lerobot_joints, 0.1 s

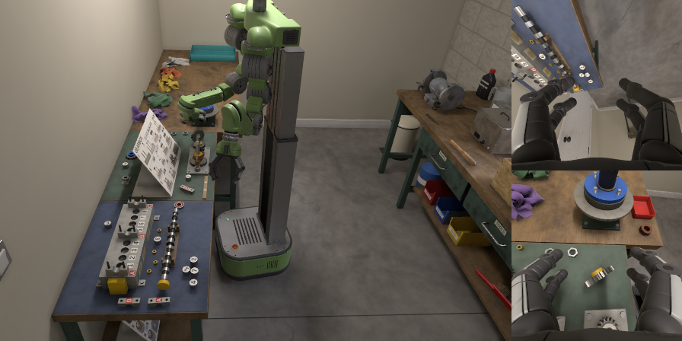R joints -22 -42 75 54 80 151 -41, 321 -250 955, -20 -68 -70, -98 18 11, 99, tips 18 -58 146, 18 57 147, -18 57 147, -18 -57 147. L joints 62 -25 71 86 125 141 35, 280 570 1130, 18 34 -93, -88 47 0, 64, tips 18 40 146, 18 -40 147, -18 -40 146, -18 40 147. Torso joints 843. Base. Camera 483 1741 2023, -22 -78 -58, -97 23 5
{"right_j1.pos": -21.8, "right_j2.pos": -41.6, "right_j3.pos": 75.0, "right_j4.pos": 53.7, "right_j5.pos": 79.9, "right_j6.pos": 151.1, "right_j7.pos": -40.7, "right_grip.pos": 78, "right_thumb_x.pos": 18.1, "right_thumb_y.pos": -57.7, "right_thumb_z.pos": 146.5, "right_index_x.pos": 18.4, "right_index_y.pos": 57.2, "right_index_z.pos": 146.7, "right_middle_x.pos": -18.4, "right_middle_y.pos": 56.9, "right_middle_z.pos": 147.0, "right_ring_x.pos": -18.4, "right_ring_y.pos": -56.7, "right_ring_z.pos": 147.0, "left_j1.pos": 61.6, "left_j2.pos": -25.1, "left_j3.pos": 71.1, "left_j4.pos": 85.9, "left_j5.pos": 125.0, "left_j6.pos": 141.2, "left_j7.pos": 35.1, "left_grip.pos": 51, "left_thumb_x.pos": 18.2, "left_thumb_y.pos": 39.9, "left_thumb_z.pos": 146.3, "left_index_x.pos": 18.4, "left_index_y.pos": -40.2, "left_index_z.pos": 146.7, "left_middle_x.pos": -18.4, "left_middle_y.pos": -40.4, "left_middle_z.pos": 146.5, "left_ring_x.pos": -18.4, "left_ring_y.pos": 40.4, "left_ring_z.pos": 146.6, "t1.pos": 843.2, "forward.pos": 0.0, "left.pos": 0.0, "turn_left.pos": 0.0}

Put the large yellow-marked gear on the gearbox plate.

{"right_j1.pos": -13.1, "right_j2.pos": -32.3, "right_j3.pos": 76.5, "right_j4.pos": 42.2, "right_j5.pos": 77.2, "right_j6.pos": 160.4, "right_j7.pos": -40.3, "right_grip.pos": 78, "right_thumb_x.pos": 18.0, "right_thumb_y.pos": -57.6, "right_thumb_z.pos": 146.5, "right_index_x.pos": 18.4, "right_index_y.pos": 56.9, "right_index_z.pos": 146.8, "right_middle_x.pos": -18.4, "right_middle_y.pos": 57.0, "right_middle_z.pos": 147.0, "right_ring_x.pos": -18.4, "right_ring_y.pos": -57.0, "right_ring_z.pos": 147.0, "left_j1.pos": 61.7, "left_j2.pos": -25.2, "left_j3.pos": 71.2, "left_j4.pos": 85.9, "left_j5.pos": 125.0, "left_j6.pos": 141.2, "left_j7.pos": 35.0, "left_grip.pos": 51, "left_thumb_x.pos": 18.2, "left_thumb_y.pos": 39.7, "left_thumb_z.pos": 146.3, "left_index_x.pos": 18.4, "left_index_y.pos": -40.6, "left_index_z.pos": 146.7, "left_middle_x.pos": -18.4, "left_middle_y.pos": -40.6, "left_middle_z.pos": 146.5, "left_ring_x.pos": -18.4, "left_ring_y.pos": 40.6, "left_ring_z.pos": 146.6, "t1.pos": 843.2, "forward.pos": 0.0, "left.pos": -0.1, "turn_left.pos": 0.0}
